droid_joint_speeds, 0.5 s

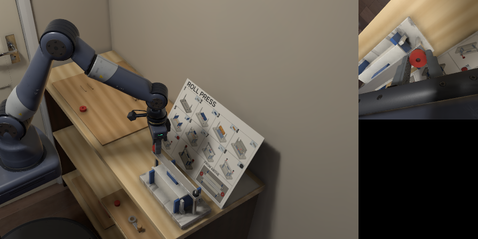R joints 38 38 80 0 61 165, 440 -299 151, 0 0 -100, 40 92 0, 31. Torso joints 563. Base. Camera -165 -1126 1122, 50 59 -63, 78 -62 4

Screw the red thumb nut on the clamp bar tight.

[0.00, -0.01, 0.01, 0.00, -0.02, -0.29, 0.59, 0.000, 0.000, 0.000, 0.000]
